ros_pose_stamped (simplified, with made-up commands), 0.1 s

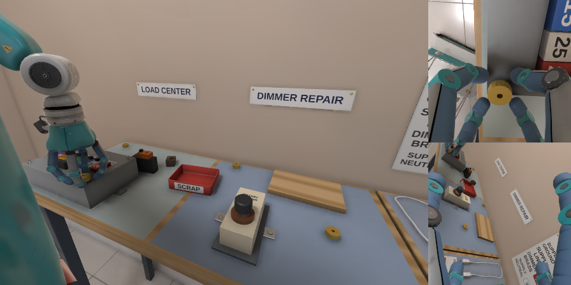R 402 -236 1166, 3 100 -7, 100 -3 5, 126, tips 0 -73 123, 72 0 123, 0 72 123, -72 0 123. L 159 527 927, -1 0 -100, 30 95 0, 35, tips 0 24 123, 24 0 123, 0 -24 123, -24 0 123. Base. Head 48 22. Camera 137 69 1152, 62 69 -37, 74 -67 0
right_pose: {position: {x: 0.4016, y: -0.2358, z: 1.1665}, orientation: {x: -0.514, y: -0.521, z: -0.501, w: 0.463}}
right_gripper: {position: 0.1261}
right_thumb: {thumb_x: 0.0000, thumb_y: -0.0726, thumb_z: 0.1232}
right_index: {index_x: 0.0724, index_y: 0.0000, index_z: 0.1233}
right_middle: {middle_x: 0.0000, middle_y: 0.0724, middle_z: 0.1233}
right_ring: {ring_x: -0.0724, ring_y: 0.0000, ring_z: 0.1233}
left_pose: {position: {x: 0.1591, y: 0.5268, z: 0.9269}, orientation: {x: -0.152, y: -0.988, z: -0.002, w: 0.003}}
left_gripper: {position: 0.0349}
left_thumb: {thumb_x: 0.0000, thumb_y: 0.0242, thumb_z: 0.1226}
left_index: {index_x: 0.0243, index_y: 0.0000, index_z: 0.1233}
left_middle: {middle_x: 0.0000, middle_y: -0.0241, middle_z: 0.1230}
left_ring: {ring_x: -0.0244, ring_y: 0.0000, ring_z: 0.1234}
base: {forward: 0.0000, left: 0.0000, turn_left: 0.000}
head: {pan: 0.839, tilt: 0.382}

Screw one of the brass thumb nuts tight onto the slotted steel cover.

right_pose: {position: {x: 0.4018, y: -0.2360, z: 1.1664}, orientation: {x: -0.514, y: -0.521, z: -0.501, w: 0.463}}
left_pose: {position: {x: 0.1595, y: 0.5268, z: 0.9268}, orientation: {x: 0.109, y: -0.994, z: -0.001, w: 0.004}}
left_thumb: {thumb_x: 0.0000, thumb_y: 0.0243, thumb_z: 0.1226}
left_index: {index_x: 0.0235, index_y: 0.0000, index_z: 0.1233}
left_middle: {middle_x: 0.0000, middle_y: -0.0233, middle_z: 0.1231}
left_ring: {ring_x: -0.0243, ring_y: 0.0000, ring_z: 0.1235}
